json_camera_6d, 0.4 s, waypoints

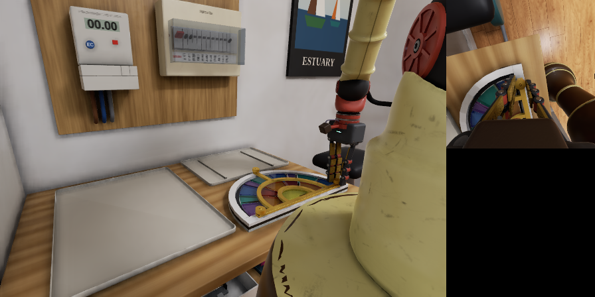R 365 91 741, 0 96 29, 39 27 -88, 23. Base. Camera 361, 0 -96 -30
{"arm": {"position": [0.365, 0.091, 0.741], "rotation": [0.923, -0.113, 0.369, 0.386, 0.268, -0.883], "gripper": 0.023}, "base": [0.000, 0.000, 0.000]}

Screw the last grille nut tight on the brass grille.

{"arm": {"position": [0.365, 0.091, 0.742], "rotation": [0.880, 0.144, -0.453, -0.476, 0.261, -0.840], "gripper": 0.016}, "base": [0.000, 0.000, 0.000]}
